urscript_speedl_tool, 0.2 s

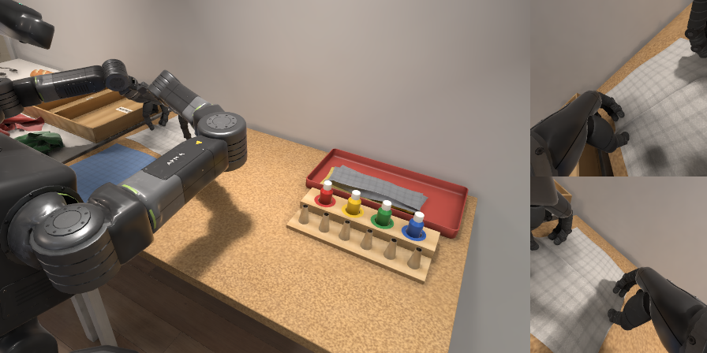R -202 536 1006, 3 100 5, 46 -5 89, 30, tips 15 24 124, 24 69 125, 6 70 125, -10 40 66, -21 39 60. L -350 564 1132, 1 100 1, -60 2 -80, 28, tips 15 -25 124, 23 -68 125, 6 -69 125, -10 -40 66, -21 -39 59. Base. Camera 1380, 2 56 83, 100 -3 0

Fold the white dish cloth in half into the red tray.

speedl(in_tool([0.000, 0.010, 0.005, 0.00, 0.00, 0.00]), a=5) # right
rq_move(174) # right
set_thumb([0.000, 0.000, 0.000]) # right
set_index([0.000, 0.000, 0.000]) # right
set_middle([0.000, 0.000, 0.000]) # right
set_ring([0.000, 0.000, 0.000]) # right
set_little([0.000, 0.000, 0.000]) # right
speedl(in_tool([0.000, 0.000, 0.000, 0.00, 0.00, 0.00]), a=5) # left
rq_move(180) # left
set_thumb([0.000, 0.000, 0.000]) # left
set_index([0.000, 0.000, 0.000]) # left
set_middle([0.000, 0.000, 0.000]) # left
set_ring([0.000, 0.000, 0.000]) # left
set_little([0.000, 0.000, 0.000]) # left
set_base([0.000, 0.000, 0.00])
